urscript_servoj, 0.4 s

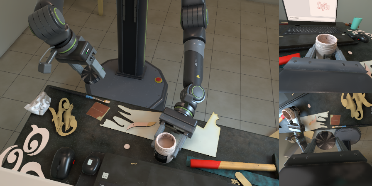R joints 69 -10 31 30 -100 -143, 627 67 202, -23 35 -91, -21 -93 -31, 66. L joints 27 18 40 -53 25 -116, 726 320 43, 94 -26 -21, -27 -96 0, 58. Torso joints 746. Camera 1180 330 783, -65 -14 -74, -24 97 3
servoj([1.2058, -0.1661, 0.5485, 0.5224, -1.7522, -2.5035]) # right
rq_move(103) # right
servoj([0.4739, 0.3064, 0.7037, -0.9202, 0.4314, -2.0200]) # left
rq_move(121) # left
set_torso([0.746])

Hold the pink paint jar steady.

servoj([1.2049, -0.1729, 0.5592, 0.4942, -1.7574, -2.5163]) # right
rq_move(126) # right
servoj([0.4643, 0.3086, 0.7386, -0.9657, 0.4177, -1.9673]) # left
rq_move(144) # left
